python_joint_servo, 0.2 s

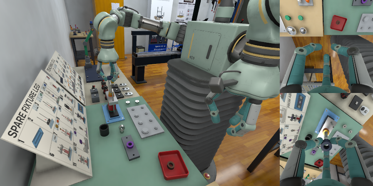R joints 105 28 -103 93 -109 101 33, 523 -128 222, 0 0 -100, -100 1 0, 24, tips 0 -20 146, 16 10 145, -18 11 146. L joints 131 73 -112 127 -111 120 -48, 339 356 290, -1 0 -100, 49 -87 0, 29, tips 0 23 146, 20 -11 146, -20 -11 146. Torso joints 360. Base. Camera 630 490 505, -35 -79 -51, -92 38 4
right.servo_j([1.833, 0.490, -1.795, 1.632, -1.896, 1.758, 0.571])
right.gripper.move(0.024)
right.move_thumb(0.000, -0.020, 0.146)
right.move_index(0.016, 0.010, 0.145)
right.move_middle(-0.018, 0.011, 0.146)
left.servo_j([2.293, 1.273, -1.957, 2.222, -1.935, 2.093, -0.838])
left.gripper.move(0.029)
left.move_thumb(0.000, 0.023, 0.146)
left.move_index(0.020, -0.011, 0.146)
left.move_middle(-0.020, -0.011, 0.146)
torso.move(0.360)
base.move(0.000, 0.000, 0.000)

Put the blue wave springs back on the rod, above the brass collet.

right.servo_j([1.820, 0.485, -1.797, 1.629, -1.901, 1.749, 0.578])
right.gripper.move(0.009)
right.move_thumb(-0.001, -0.015, 0.144)
right.move_index(0.007, 0.008, 0.142)
right.move_middle(-0.007, 0.005, 0.141)
left.move_thumb(0.000, 0.022, 0.146)
left.move_index(0.020, -0.012, 0.146)
